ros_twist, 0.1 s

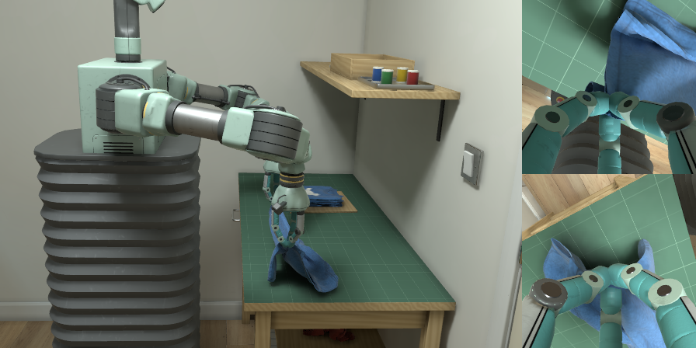R 434 -141 149, 0 0 -100, -55 84 0, 0, tips 0 -5 147, 6 2 148, -7 6 146. L 433 187 148, 0 0 -100, 88 -48 0, 0, tips 0 7 146, 5 -3 148, -10 -5 146. Base. Camera 277 -1345 672, 6 96 -28, 100 -6 3

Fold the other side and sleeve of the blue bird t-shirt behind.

right_twist: {linear: {x: -0.001, y: 0.020, z: 0.075}, angular: {x: 0.00, y: 0.00, z: 0.00}}
right_gripper: {position: 0.037}
right_thumb: {thumb_x: 0.000, thumb_y: 0.000, thumb_z: 0.000}
right_index: {index_x: 0.000, index_y: 0.000, index_z: 0.000}
right_middle: {middle_x: 0.000, middle_y: 0.000, middle_z: 0.000}
left_twist: {linear: {x: -0.001, y: 0.021, z: 0.077}, angular: {x: 0.00, y: -0.07, z: 0.00}}
left_gripper: {position: 0.032}
left_thumb: {thumb_x: 0.000, thumb_y: 0.000, thumb_z: 0.000}
left_index: {index_x: 0.000, index_y: 0.000, index_z: 0.000}
left_middle: {middle_x: 0.000, middle_y: 0.000, middle_z: 0.000}
cmd_vel: {linear: {x: 0.000, y: 0.000}, angular: {z: 0.00}}
